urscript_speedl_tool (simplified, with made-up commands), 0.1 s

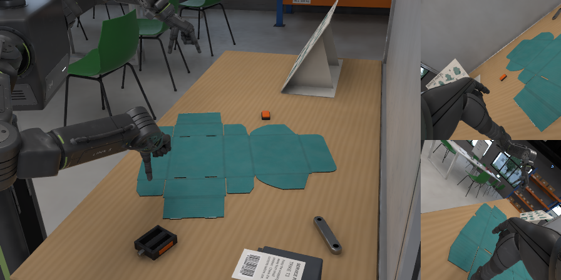R -160 575 945, 2 99 16, 9 -16 98, 58, tips 13 -8 104, 13 87 104, 5 37 63, -8 34 56, -18 33 50. L -99 447 1422, 0 100 0, -100 0 6, 58, tips 13 8 104, 13 -87 104, 5 -37 63, -9 -34 56, -18 -33 50. Base. Camera 664, -2 48 88, 100 4 0

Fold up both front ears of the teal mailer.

right: speedl(in_tool([0.001, -0.009, 0.050, 0.00, 0.00, 0.00]), a=5)
right: rq_move(121)
right: set_thumb([0.001, 0.040, -0.045])
right: set_index([0.000, -0.045, -0.054])
right: set_middle([0.000, 0.000, 0.000])
right: set_ring([0.000, 0.000, 0.000])
right: set_little([0.000, 0.000, 0.000])
left: speedl(in_tool([0.117, 0.023, 0.164, 0.07, 0.10, 1.23]), a=5)
left: rq_move(123)
left: set_thumb([0.001, -0.041, -0.045])
left: set_index([0.000, 0.045, -0.055])
left: set_middle([0.000, 0.000, 0.000])
left: set_ring([0.000, 0.000, 0.000])
left: set_little([0.000, 0.000, 0.000])
set_base([0.000, 0.000, 0.00])
